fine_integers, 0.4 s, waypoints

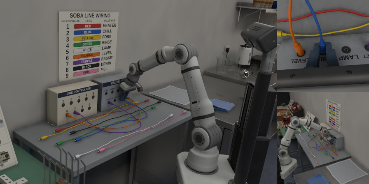R 476 -450 58, 30 -26 -92, 65 76 0, 13. Base. Camera 436 1271 681, -3 -95 -32, -100 0 9
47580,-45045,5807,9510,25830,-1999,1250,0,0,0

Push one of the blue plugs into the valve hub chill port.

47661,-45068,5779,9469,25702,-2000,2749,5,-6,5
